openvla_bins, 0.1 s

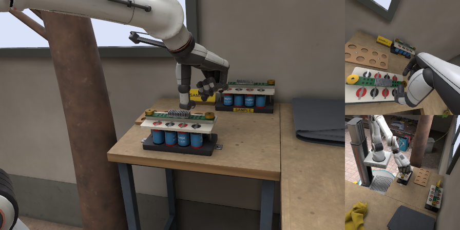R 74 -27 838, 9 90 43, 66 -37 65, 19, tips 24 38 155, 24 96 156, 9 62 105, -14 57 93, -31 55 84. Base. Camera 438, -7 -92 -39

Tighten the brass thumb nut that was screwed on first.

122 127 130 126 115 122 36 128 128 128 128 128 128 128 128 128 128 128 128 128 128 128 128 128 128
